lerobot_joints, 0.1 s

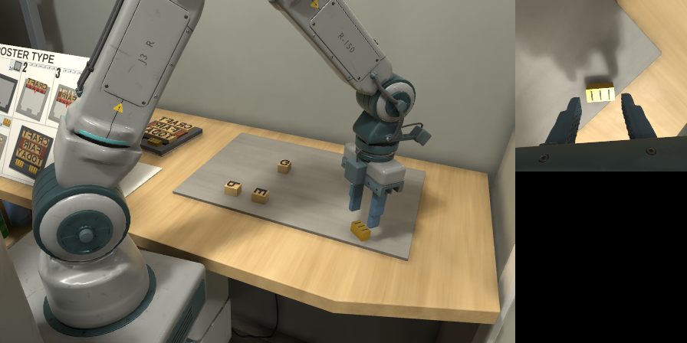R joints 48 24 -8 111 5 45 -8, 330 -375 63, 0 0 -100, -77 -64 0, 45. Torso joints 485. Base. Camera -306 -354 503, 83 24 -51, 28 -96 2
{"j1.pos": 47.5, "j2.pos": 24.0, "j3.pos": -8.1, "j4.pos": 111.4, "j5.pos": 4.6, "j6.pos": 44.7, "j7.pos": -8.3, "grip.pos": 41, "t1.pos": 485.1, "forward.pos": 0.0, "left.pos": 0.0, "turn_left.pos": 0.0}

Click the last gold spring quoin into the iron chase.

{"j1.pos": 47.6, "j2.pos": 25.0, "j3.pos": -8.0, "j4.pos": 112.2, "j5.pos": 4.8, "j6.pos": 42.9, "j7.pos": -8.5, "grip.pos": 41, "t1.pos": 485.1, "forward.pos": 0.0, "left.pos": -0.1, "turn_left.pos": 0.0}
